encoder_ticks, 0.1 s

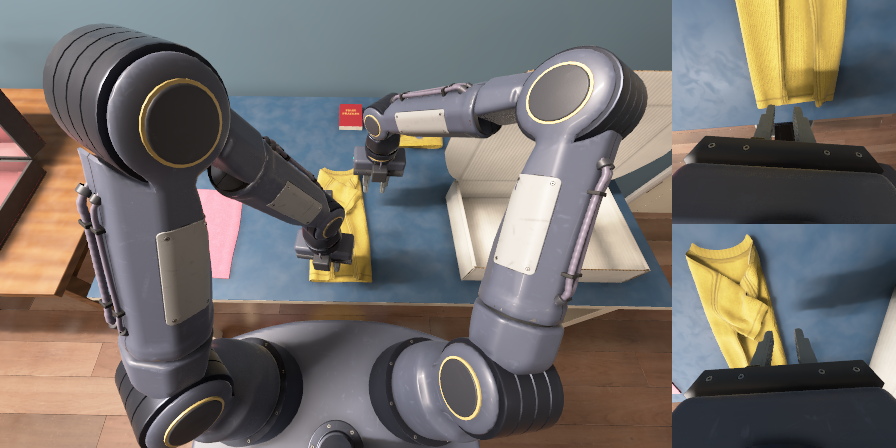R joints -5 49 13 90 -38 53 43, 509 -96 97, 1 0 -100, -4 -100 0, 30. L joints -44 43 -12 125 -14 23 39, 310 15 75, 0 -6 -100, -16 -99 6, 26. Torso joints 519. Base. Head 0 60. Camera 39 -1 736, 49 0 -87, 0 -100 0
1992,2603,2197,3075,1620,2652,2532,30,1547,2532,1909,3468,1888,2311,2486,26,519,0,0,2048,2048,2733

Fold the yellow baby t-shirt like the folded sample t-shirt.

1995,2586,2204,3087,1622,2660,2516,30,1556,2512,1911,3479,1879,2314,2467,26,519,0,0,2048,2047,2733
